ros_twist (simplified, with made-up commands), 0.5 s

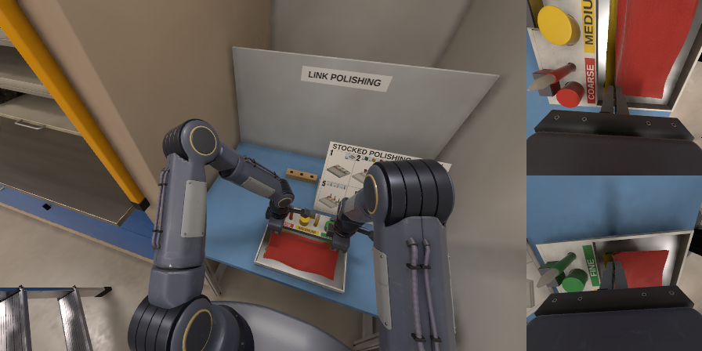R 457 -105 49, 0 0 -100, -100 -1 0, 2. L 455 107 49, 0 0 -100, -100 0 0, 2. Base. Camera 50 26 785, 65 22 -73, 32 -95 0

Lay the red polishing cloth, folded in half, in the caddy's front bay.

right_twist: {linear: {x: 0.004, y: 0.000, z: -0.005}, angular: {x: 0.00, y: 0.00, z: 0.00}}
right_gripper: {position: 0.012}
left_twist: {linear: {x: 0.005, y: -0.002, z: -0.003}, angular: {x: 0.00, y: 0.00, z: 0.00}}
left_gripper: {position: 0.017}
cmd_vel: {linear: {x: 0.000, y: 0.000}, angular: {z: 0.000}}
